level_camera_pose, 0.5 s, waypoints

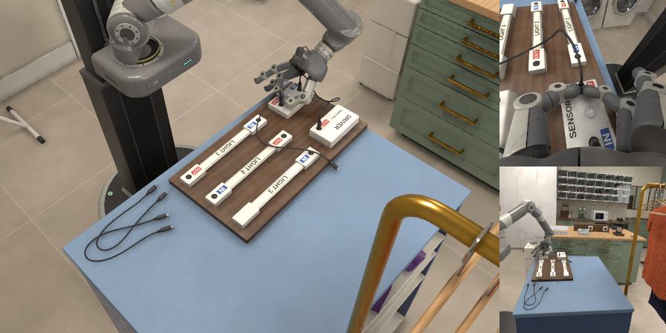R 61 1067 1133, -68 58 -45, -54 2 84, 3, tips 0 -16 160, 30 95 177, 0 10 162, -30 94 177. Base. Camera 1988, -3 77 63, 100 3 0
R515767533432558455446502584003t500500500i500500500m500500500r500500500 B500500500

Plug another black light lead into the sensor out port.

R515766533432558456446502584000t500510492i500511494m500484486r500513493
